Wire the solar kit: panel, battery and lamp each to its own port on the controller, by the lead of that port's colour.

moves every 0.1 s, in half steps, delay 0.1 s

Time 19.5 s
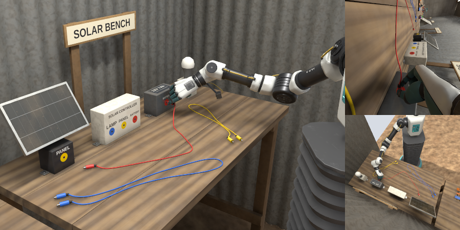C524 R498659648441567544440500420000t515537624i516560626m507545562r490543556l478541551e610627610

Rt502524490i504475489
Rt502527488i504473487
Rt503530486i506470485
R498496501
R495496504500504500500i506471485
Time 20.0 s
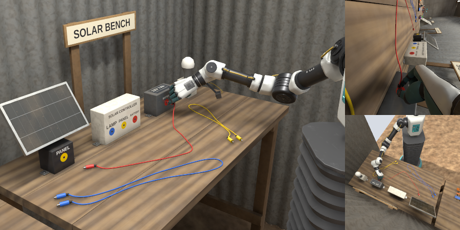C524 R498659648441567544440500420000t516538624i516559625m507545562r490543556l478541551e610627609

R491496504
R489496505500504500500
R489496505
hold
R494498505503502500500
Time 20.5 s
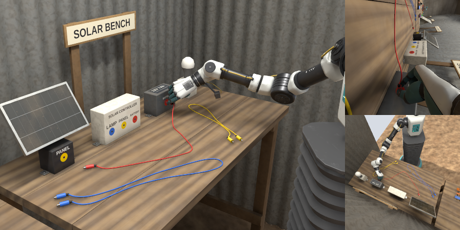C524 R497658648442568545439500421000t517538624i516558625m507545562r490543556l478541551e608627608

hold
Rt501529486
hold
R496498505t500523490i504478490
R498498504t500508498i502492498
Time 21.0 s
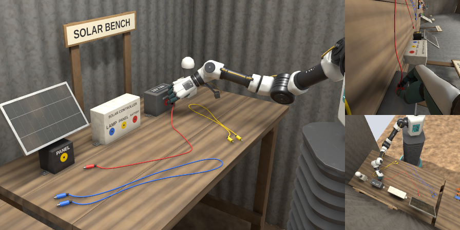C524 R497658648442568546438500421000t517538624i516559625m507545562r490543556l478541551e607627608

R500498503t500498500i499501500
R500498500t500496500i499502500
R502498499t500495500i499504500
R502496496t499492500i499505499m500499505r500499502l500500503
R505496494t498494500i498505499m500499504r500498506l500499503
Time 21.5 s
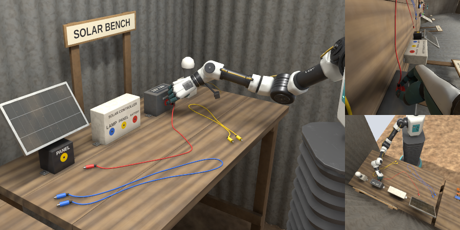C524 R497659649442567546438501421004t517534624i516562626m507545562r490543556l478541551e608627608

R510494490502496503500i499501500m500499508r500499504l501498506
R515498487502492503500m500500503
R518502484504490505500t499500500m500498505r501498503l500500503
R518502484502490506500m500499504r501498504l500500502
R513500488501492504500
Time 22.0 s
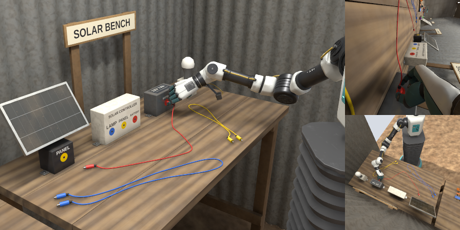C524 R498659647440566545441501419011t516529624i515565626m507544569r490541561l479539557e612628610

Rr500500502
Rm499501502r499501502l501499502
hold
hold
Rt500504500i501495500
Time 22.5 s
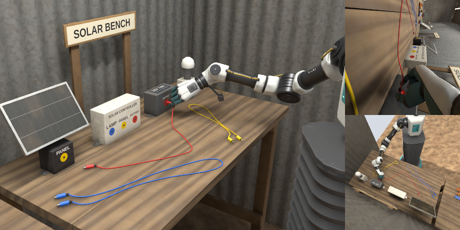C524 R500660645436564543444500417010t515529624i515565626m506543574r490540566l479539560e615627611

hold
Rt500504500i501494500
Rt500504500i500494500
Rt500504500i500495500
Rt500499500i500494500
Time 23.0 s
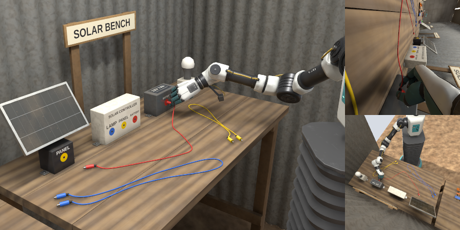C524 R500660645436564543444500417003t515533624i516558626m506543574r490540566l479539560e614627611

Ri501493500
Ri501493499
Ri501492498
Rt500509498i501492497l500500499
Rt501513497i502490496m500500498r500500498l500501498
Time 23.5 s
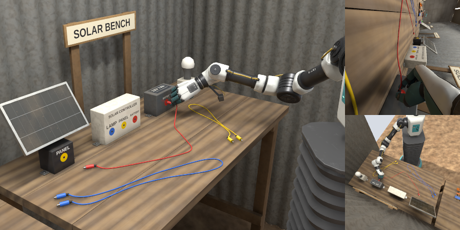C524 R500660645436564543444500417003t515529625i517552626m506543574r490540566l479539560e615627611

Rt501514496i502489496m501500497r500500497
Rt501514496i502488496l501500497
Rt501515496i502487495m500500497r500500497l500500497
Rt501516495i502486494m500500497
Rt502518495i503485494r500501498l500501498
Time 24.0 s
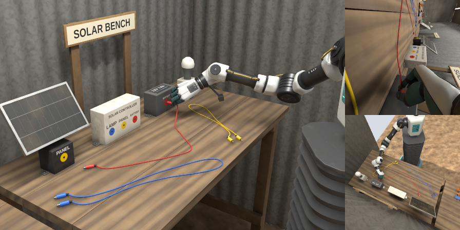C524 R500660645436564543444500417000t515531625i517550625m506543570r490540563l479539556e615627611

Rt502519494i503484493
Rt502520494i503483493m500500499r500501499
R499496498t502521493i504482492r500501499
R498496497t502523492i503481491m500501499
R496494495t502525491i504479490m500501499r500501499l500500499
R494494495
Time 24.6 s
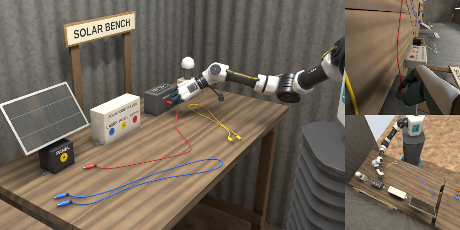C524 R500660645436564543444500417000t515532625i517549625m506544568r490541561l478540555e614627611

R489494498t502527490i504477488m500500499r500500499
R487494502
R483494507t502529489i505476487m500500499r500500499
R480494510t502531488i505475487m500500499l501501499
R477494512
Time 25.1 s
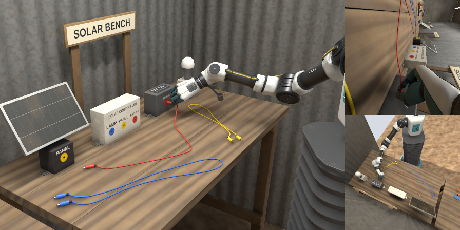C524 R500659645437565542444500417000t516531625i517548625m506544567r490542560l478540554e612627610

R478496514t502533486i505474485m500500499r500501499
Rt501535486i506472484m500500499r500501498l500500499
Rt501536485i506472483
R489496508t501537484i506470482m500500499
R495498504
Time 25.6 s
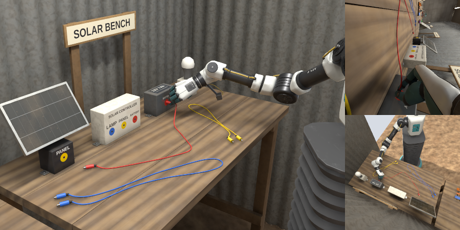C524 R498659645437565542444499417000t519531625i517548625m506544565r490543558l479541552e610627609

R503498500t501539482i507468480m500501499
R506498495
R506498495t502540481i507466478m500500499r500500499l500501499
hold
Rt502538482i507468480m500500499r500501498
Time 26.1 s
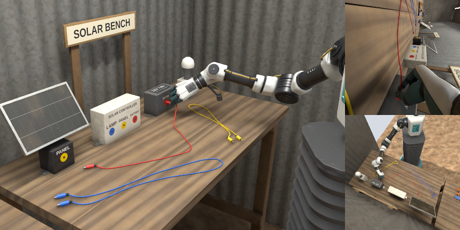C524 R498659645436564543444500417000t517532625i517548625m506545564r490543557l478541552e613628610

Rt501531488i505475487m500501498l500500499
Rt499522493i503483492
Rt500520494i503485494m500500499
Rt499511497i501497498m500499505r500498504l501499503
Rt498501498i498512501m500498510r500497509l501498507
Rt498497499i498515500m500499508r500498506l501498505
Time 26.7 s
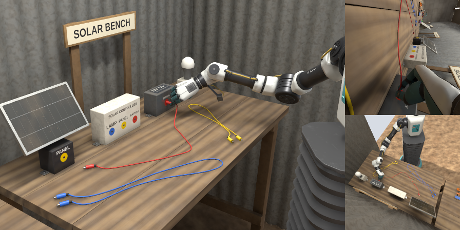C524 R499659645436564543444500417000t517532625i517550625m507545563r490543556l478542551e613628610

Rt498495499i498514499m500500506l500499503
Rt499495500i499508500m500499503r500500502l500500502
Rt500498500i500503500m500500502r500499503
Rm500500502
Rt500501500i500499500r500500502l500500502
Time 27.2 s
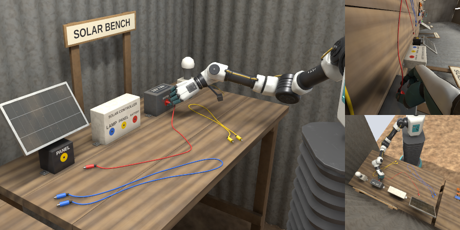C524 R499659645436564543444500417011t515528624i515565625m507543573r490540564l478540558e613628610

hold
R506486491
R511466482
R512450459502498499500l501499500
R507442431500492500500
R494450406500484500500
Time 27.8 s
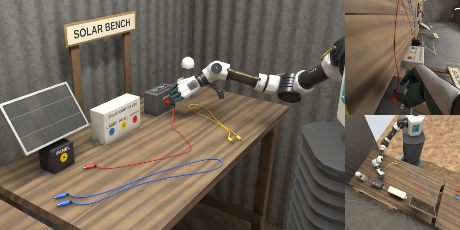C524 R500655642436564543445500417010t515529624i515565625m507544574r490540566l478539560e616627612

R480464391500476500500
R468480380499472498500
R459492379499468498500
R455500380499468498500
R453508384500466500500
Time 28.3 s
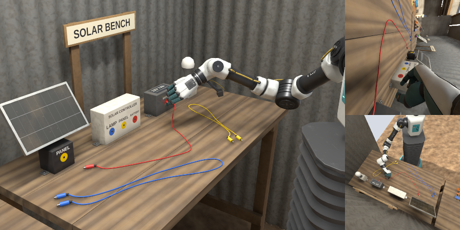C524 R495648616430565530461500408010t515529624i515565625m507544574r490540566l479539559e610633605

R454514392500468500500
R458518405499470498500
R466518426500476497500
R474518447500482500500
R485512469500490500500
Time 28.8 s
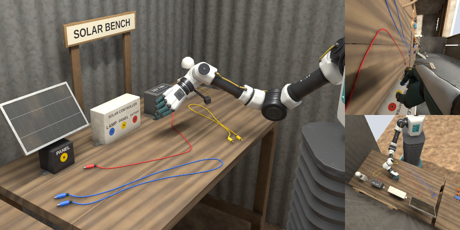C524 R483652592425566511485500401010t515529624i515565625m507544574r490540566l479539559e594636588

R494506485
hold
hold
hold
B501500504
B505500516
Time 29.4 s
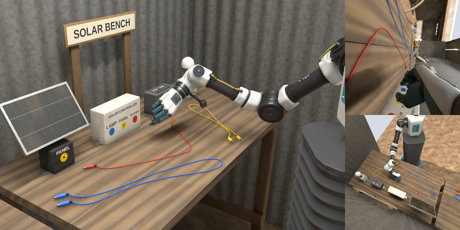C524 R481654588425566508490500401010t515529624i515565625m507544574r490540566l479539559e591636585

B509500534
B514501551
B517501562
B519501567
B518501567
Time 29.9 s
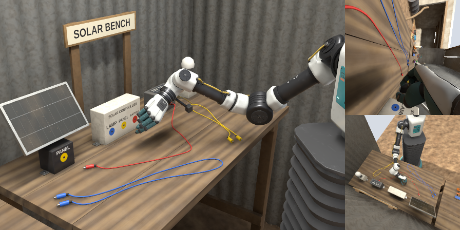C524 R466654566425566498503500400010t515529624i515565625m507544574r490540566l479539559e575636578

B516501560
B514501551
B510501536
B505501517
hold
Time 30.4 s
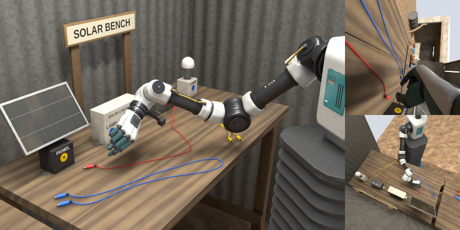C524 R449654529427566483523500403010t515529624i515565625m507544574r490540566l479539559e554636563

hold
hold
hold
hold
hold
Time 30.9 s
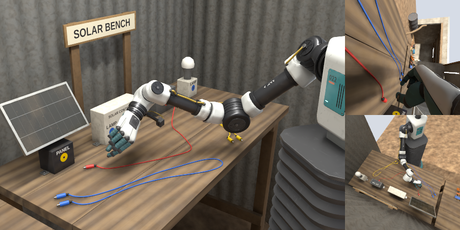C524 R449654527427566482524500403010t515529624i515565625m507544574r490540566l479539559e553636562

hold
hold
R513496518500498500500
R524494540500496500500
R538494566500496500500
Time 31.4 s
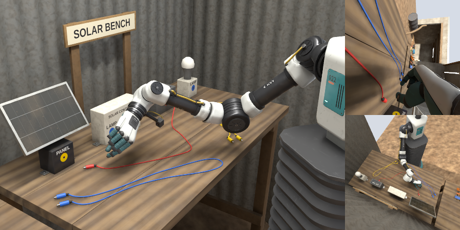C524 R449654527427566482524500403010t515529624i515565625m507544574r490540566l479539559e554636563

R547494582500494500500
R555496596500494500500
R556496601500494500500
R553496593500494500500
R545496579
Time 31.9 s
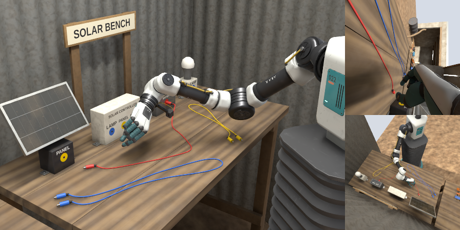C524 R460654548428566479528500404010t515529624i515565625m507544574r490540566l479539559e564632586

R535498559500496500500
R525498541
R514496522
R506496508500498500500
hold
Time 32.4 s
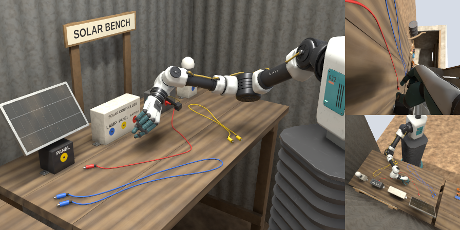C524 R467654561428566477530500405010t515529624i515565625m507544574r490540566l479539559e571623601

hold
hold
B502503500
B508512500
B518524499
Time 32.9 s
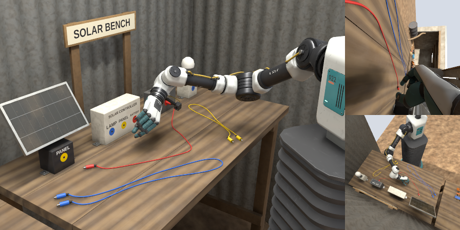C524 R467654562428566476531500405010t515529624i515565625m507544574r490540566l479539559e571623601

B526536499
B532544499
B534548499
B535548498
B531542498
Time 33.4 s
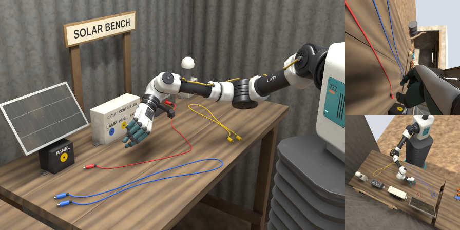C524 R460654539428566477531500405010t515529624i515565625m507544574r490540566l479539559e564624579

B524533499
B516522500
B507510500
hold
hold
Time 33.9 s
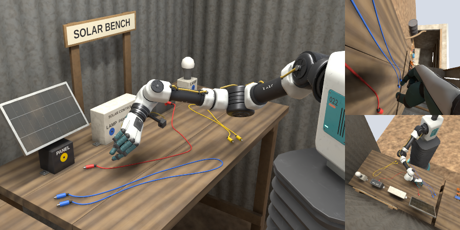C524 R453654522428566477530500405010t515529624i515565625m507544574r490540566l479539559e558623563

hold
hold
hold
R501496494
hold
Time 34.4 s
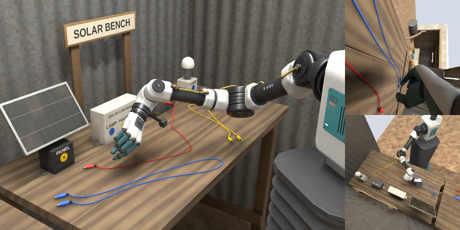C524 R454654523428566477531500405010t515529624i515565625m507544574r490540566l479539559e558623562

hold
hold
hold
hold
R491500501500502500500
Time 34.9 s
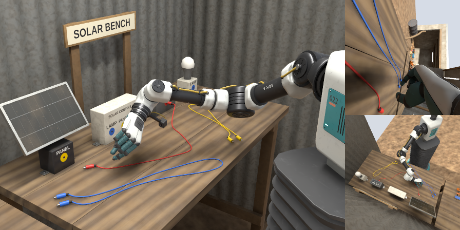C524 R454654523428566477531500405010t515529624i515565625m507544574r490540566l479539559e558623562

R479506508500504500500
R463512514500506500500
R456518517500508500500
R447524519500508500500
R445530520500506500500
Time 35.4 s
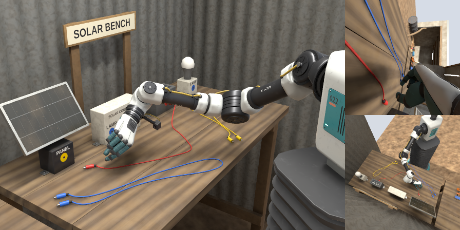C524 R446657527427566480526500404010t515529624i515565625m507544574r490540566l479539559e553625557

R446534517501504502500
R455534513
R466532507
R478528504
R488522501
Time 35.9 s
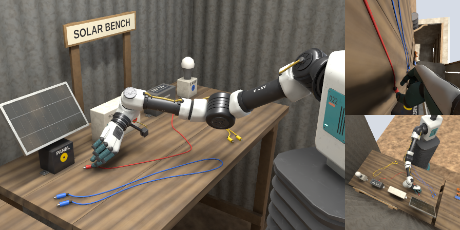C524 R434666530427565481525500403010t515529624i515565625m507544574r490540566l479539559e539624544

R496516498
hold
hold
hold
Rt501504500i501496500
hold
